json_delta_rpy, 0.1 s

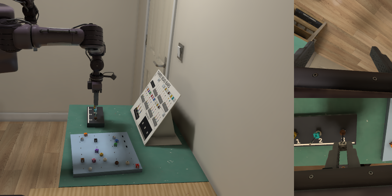R 498 -138 130, 0 0 -100, -42 -91 0, 13. L 350 374 320, 0 0 -100, 0 100 0, 110. Base. Camera -267 -1477 764, 59 72 -36, 79 -61 8

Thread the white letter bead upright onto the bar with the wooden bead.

{"right": {"position": {"x": 0.2, "y": -0.7, "z": -4.8}, "grip": 0.00}}
